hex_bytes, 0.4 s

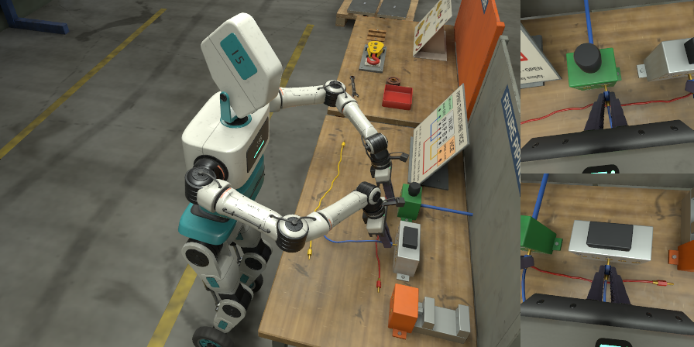R 424 1211 988, 40 92 0, -28 13 -95, 13. L 482 1211 1189, 34 93 -16, -28 -6 -96, 13. Base. Camera 1270, -1 67 74, 100 1 0

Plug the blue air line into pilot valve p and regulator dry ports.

890804836800800800FF3894802834800800800FF6800800800
